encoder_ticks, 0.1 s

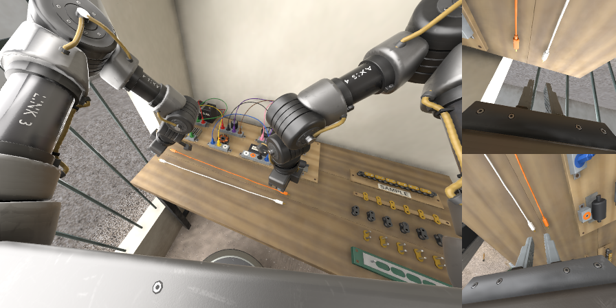R joints 114 7 -117 130 -69 8 -32, 383 -148 110, 3 -21 -98, 85 -50 14, 21. L joints 113 9 -146 111 -75 -5 -101, 517 347 93, 19 63 -76, -97 26 -3, 21. Torso joints 737. Base. Camera 126 5 577, 62 5 -78, 8 -100 0
3345,2132,716,3532,1264,2140,1687,21,3335,2153,390,3315,1200,1994,894,21,737,0,0,2048

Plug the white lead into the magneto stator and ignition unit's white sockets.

3305,2037,652,3440,1236,2241,1584,21,3298,2139,377,3297,1203,1973,895,21,737,0,0,2048
